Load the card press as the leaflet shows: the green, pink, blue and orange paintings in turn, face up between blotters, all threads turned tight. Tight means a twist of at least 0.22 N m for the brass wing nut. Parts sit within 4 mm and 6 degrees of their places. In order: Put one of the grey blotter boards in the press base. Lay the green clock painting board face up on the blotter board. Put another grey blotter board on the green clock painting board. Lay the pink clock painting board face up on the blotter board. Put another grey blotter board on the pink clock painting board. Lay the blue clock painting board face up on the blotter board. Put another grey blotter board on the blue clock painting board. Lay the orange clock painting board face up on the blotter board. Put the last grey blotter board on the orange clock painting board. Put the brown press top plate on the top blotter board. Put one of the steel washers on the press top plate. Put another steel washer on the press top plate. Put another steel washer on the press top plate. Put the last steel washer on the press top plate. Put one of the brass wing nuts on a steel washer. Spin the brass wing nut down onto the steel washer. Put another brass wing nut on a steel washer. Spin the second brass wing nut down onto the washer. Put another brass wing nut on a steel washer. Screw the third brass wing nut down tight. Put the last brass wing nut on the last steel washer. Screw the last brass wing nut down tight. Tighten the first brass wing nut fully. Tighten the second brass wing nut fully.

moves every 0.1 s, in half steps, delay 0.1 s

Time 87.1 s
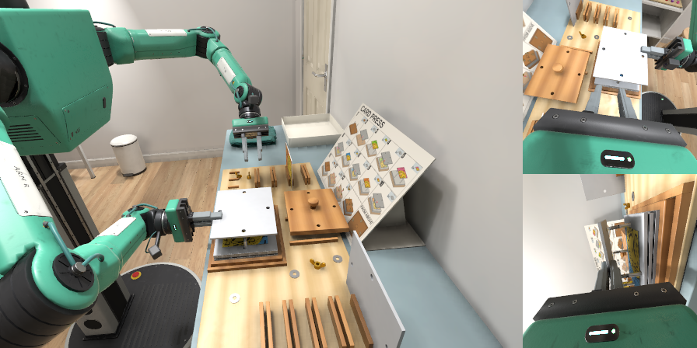C531 R466614386600500503500600500004e423573303 L490597437503568427400501496031e439528552

R498506500 L565490601484500500500
R498506500 L565488599484500500500
R498506500 L565490599484500498500e477532514
R498506500 L563492598484500498500e490526503
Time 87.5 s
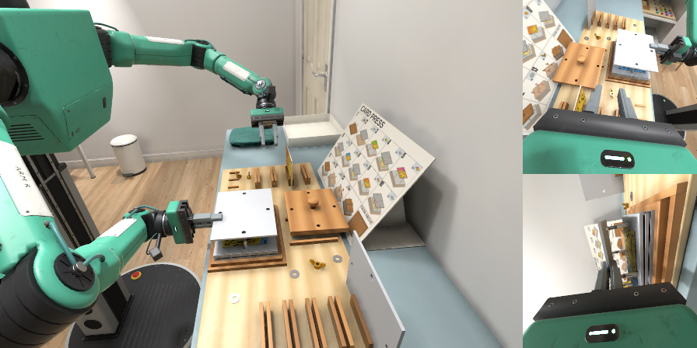C531 R466616386600500503500600500004e423573303 L502596456503560420400500496031e432536558

L555506596486500499500
R498502500 L542522590488500499500
L526542581
L511554571498498500500
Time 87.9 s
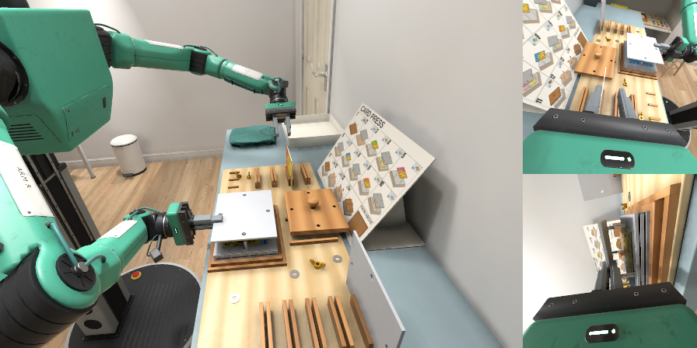C531 R466617386600500503500600500004e423574304 L514597476503552414400501497031e430542558

L503552553
L499538536
L498520516500500498500
L497506506
